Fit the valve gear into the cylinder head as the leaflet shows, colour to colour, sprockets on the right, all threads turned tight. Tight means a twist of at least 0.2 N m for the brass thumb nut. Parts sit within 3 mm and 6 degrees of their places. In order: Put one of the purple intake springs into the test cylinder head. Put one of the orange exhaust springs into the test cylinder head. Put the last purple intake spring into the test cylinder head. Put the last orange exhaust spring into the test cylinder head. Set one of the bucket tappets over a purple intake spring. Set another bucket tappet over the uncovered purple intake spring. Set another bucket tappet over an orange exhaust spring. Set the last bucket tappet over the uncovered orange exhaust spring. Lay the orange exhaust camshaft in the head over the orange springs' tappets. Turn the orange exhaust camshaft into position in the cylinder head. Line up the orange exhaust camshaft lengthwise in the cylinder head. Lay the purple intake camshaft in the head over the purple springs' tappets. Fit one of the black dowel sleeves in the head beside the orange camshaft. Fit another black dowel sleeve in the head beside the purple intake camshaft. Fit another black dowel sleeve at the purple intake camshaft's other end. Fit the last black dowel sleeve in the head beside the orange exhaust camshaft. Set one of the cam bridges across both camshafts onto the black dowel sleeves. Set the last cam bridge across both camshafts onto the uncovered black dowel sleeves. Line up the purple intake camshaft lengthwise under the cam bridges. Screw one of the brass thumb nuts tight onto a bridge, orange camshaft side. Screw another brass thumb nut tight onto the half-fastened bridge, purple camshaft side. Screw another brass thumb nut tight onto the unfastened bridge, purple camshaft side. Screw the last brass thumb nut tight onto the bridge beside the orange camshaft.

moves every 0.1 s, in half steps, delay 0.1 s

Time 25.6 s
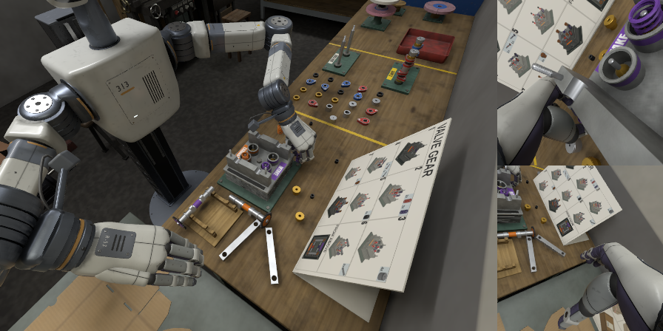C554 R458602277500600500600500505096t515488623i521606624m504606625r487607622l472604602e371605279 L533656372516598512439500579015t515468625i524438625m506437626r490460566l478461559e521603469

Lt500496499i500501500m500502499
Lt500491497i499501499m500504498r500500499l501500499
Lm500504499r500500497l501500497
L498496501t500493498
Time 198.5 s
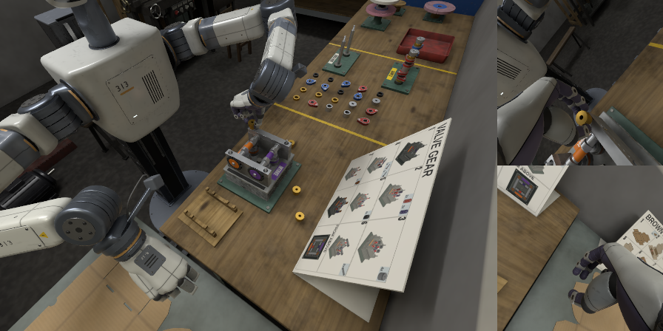C554 R458631277500600500582500443024t515527624i523566626m507567625r491540566l479539559e355588280 L496624380500600500561500421021t514472625i524437626m507435626r490457556l478458551e519576437

L501500502500404500500t501503500m500496499r501503503l501502505
L501498502500388500500t501500500i500498500m500498499r500502506l500501504e507498583
L501500502499384503500t501499500m499501500r500501504l501502504
L500500500499384503500m499501500r500500503l501501504e496494602
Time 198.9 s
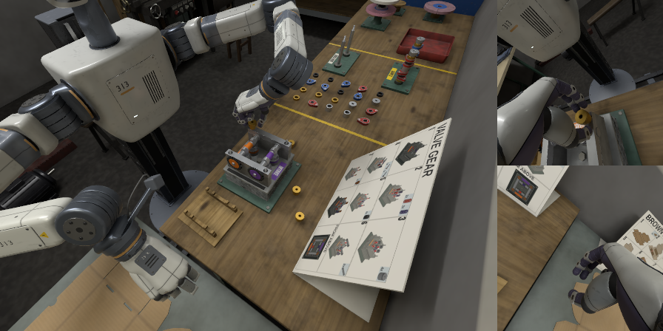C554 R458631277500600500582500443024t515527624i523566626m507567625r491540566l479539559e355588280 L497624381501600501597499476029t514475625i524431626m507431625r490460561l478460555e520576448

L500500500498382501500r500500502l501501504
L498498501500382500500r500500502l500499503e481490607
L498498501500382500500r500500502l500500502
L498498501498386501500r500500502e470480588
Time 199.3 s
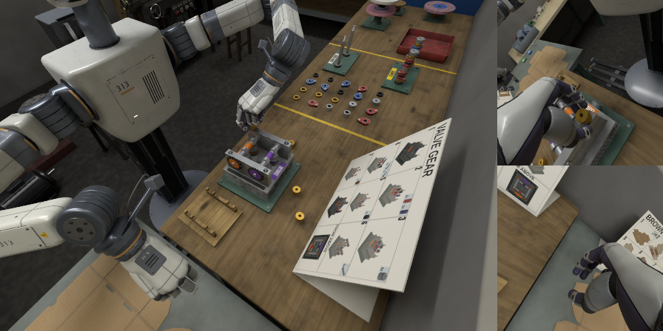C554 R458631277500600500582500443024t515527624i523566626m507567625r491540566l479539559e355588280 L497624381500600501583499556028t514475625i524431626m506432625r490460564l478461559e518575469

L498498501498398501500r500500502
L500498500497404499500
L499500498497412499500e473462531
L499500498498416501500
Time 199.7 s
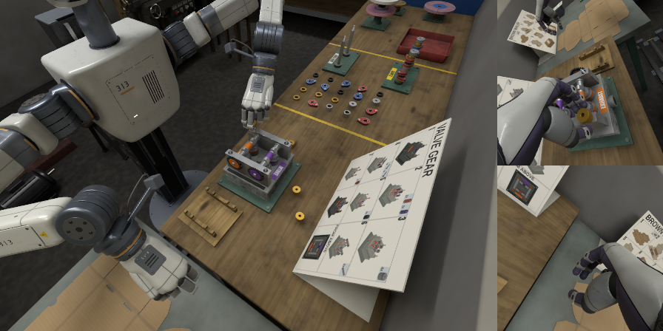C554 R458631277500600500582500443024t515527624i523566626m507567625r491540566l479539559e355588280 L497624381500600500525500597028t514475625i524431626m506432625r490460566l478461560e513570484

L498500501500418500500
L500500500500418500500e489462487
L499500498500416500500e505482469
L501500497500412500500e521502447
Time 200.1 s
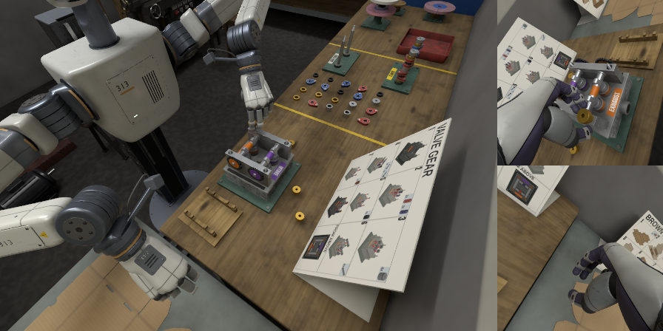C554 R458631277500600500582500443024t515527624i523566626m507567625r491540566l479539559e355588280 L496624381500600500469500595028t514475625i524431626m506432625r490460566l478461560e509562485

L501500497500402500500e522490422
L501498497500392500500
L499498498500386500500e491438377
L497500499500384500500
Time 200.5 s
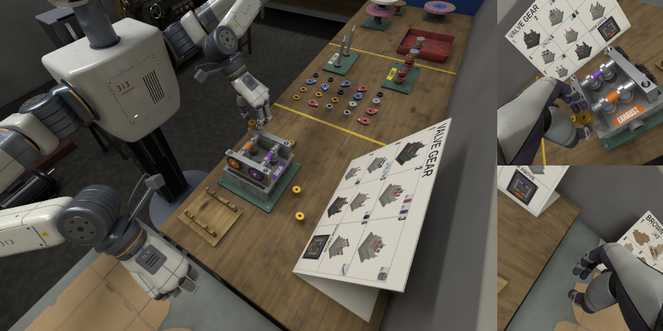C554 R458631277500600500582500443024t515527624i523566626m507567625r491540566l479539559e355588280 L497624381500600500414500552028t514475625i524431626m506432625r490460566l478461560e512558470

L497500499502382499500e467438374
L500502500503382501500t501494500i500507500m500505500e464450384
L500500500503382501500
L500500500501388502500t500499500i499507500m500505500e464474417
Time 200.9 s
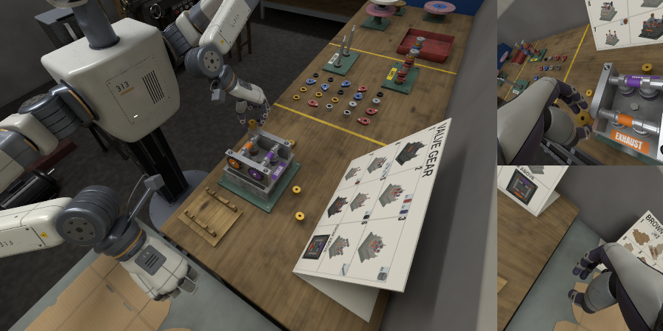C554 R458631277500600500582500443024t515527624i523566626m507567625r491540566l479539559e355588280 L496624381500600499404500472024t515473625i524435626m506434626r490460566l478461560e506547446

L500500500500404500500i499507500m500505500e464474440
L500500500500428500500i500502499m500505499
L500500500501462502500t501497499i500503499m500501499
Lt501492498i499504498m500502498l500499499
